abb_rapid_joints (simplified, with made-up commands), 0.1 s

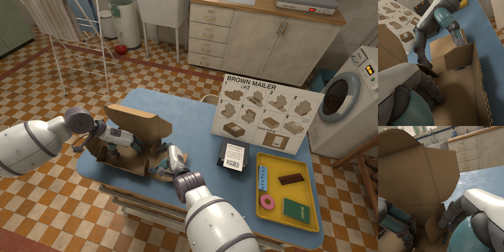R joints 63 44 -84 83 72 -11 54, 747 -95 45, 1 74 -68, 100 -1 0, 84, tips 21 4 153, 30 107 155, 6 109 154. L joints 51 23 -46 73 65 -62 -39, 746 46 23, 0 0 -100, -42 91 0, 70, tips 21 -13 153, 30 -105 155, 6 -101 154. Torso joints 559. Base. Camera 443 -297 730, 60 14 -79, 28 -96 5
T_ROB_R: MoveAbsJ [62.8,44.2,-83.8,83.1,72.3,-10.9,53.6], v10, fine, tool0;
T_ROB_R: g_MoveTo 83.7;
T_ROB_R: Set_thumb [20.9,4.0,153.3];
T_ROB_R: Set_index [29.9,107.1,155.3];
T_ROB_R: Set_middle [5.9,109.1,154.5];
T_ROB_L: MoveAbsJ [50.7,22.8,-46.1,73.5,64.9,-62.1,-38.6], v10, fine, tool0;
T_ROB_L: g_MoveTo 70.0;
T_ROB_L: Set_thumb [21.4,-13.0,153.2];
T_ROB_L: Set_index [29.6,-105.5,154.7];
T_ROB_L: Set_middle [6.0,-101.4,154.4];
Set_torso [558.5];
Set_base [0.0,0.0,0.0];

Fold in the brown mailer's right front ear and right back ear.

T_ROB_R: MoveAbsJ [62.8,43.6,-83.4,82.7,71.8,-11.2,54.0], v60, fine, tool0;
T_ROB_R: g_MoveTo 64.6;
T_ROB_R: Set_thumb [21.9,19.7,153.4];
T_ROB_R: Set_index [29.9,97.5,154.3];
T_ROB_R: Set_middle [5.9,103.5,153.5];
T_ROB_L: MoveAbsJ [50.5,22.5,-46.3,72.4,64.7,-61.5,-39.4], v150, fine, tool0;
T_ROB_L: g_MoveTo 54.9;
T_ROB_L: Set_thumb [21.5,-18.5,153.2];
T_ROB_L: Set_index [29.7,-102.5,154.9];
T_ROB_L: Set_middle [6.0,-101.9,154.9];
Set_torso [557.2];
Set_base [0.0,0.1,0.0];
